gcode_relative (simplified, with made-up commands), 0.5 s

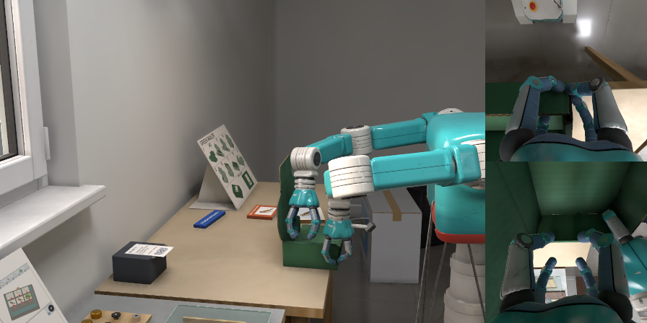R 477 137 849, 0 27 -96, -70 69 20, 50, tips 0 -32 123, 32 0 123, 0 32 123, -32 0 123. L 379 137 777, 0 0 -100, -69 72 0, 13, tips 0 7 114, 12 0 115, 0 -19 118, -16 0 117. Base. Camera 280 1746 1410, 22 -95 -21, -98 -22 -1

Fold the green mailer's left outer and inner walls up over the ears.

T1 G91 G1 X2.0 Y-0.4 Z-58.9 A-0.1 B0.0 C0.6 S34.0
T1 M100 (thumb) 0.0 9.7 0.2
T1 M100 (index) -7.1 0.0 -0.1
T1 M100 (middle) 0.0 -8.2 0.2
T1 M100 (ring) 9.8 0.0 -0.1
T2 G91 G1 X2.4 Y0.5 Z8.0 A0.0 B0.0 C0.0 S0.3
T2 M100 (index) 0.4 0.0 1.0
